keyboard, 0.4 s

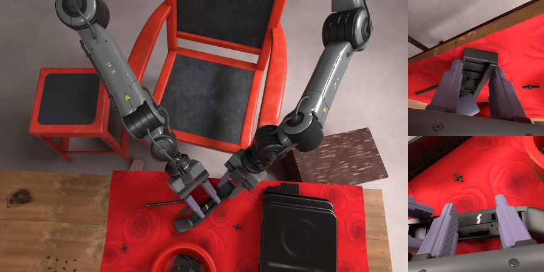R 14 823 72, 53 54 -65, -74 -8 -67, 47. L 72 846 121, -42 82 -39, 67 0 -74, 35. Base. Camera 871, 1 95 31, 100 -1 0

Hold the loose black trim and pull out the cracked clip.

R> a24 r3 w24 i1 e5 x1 L> z25
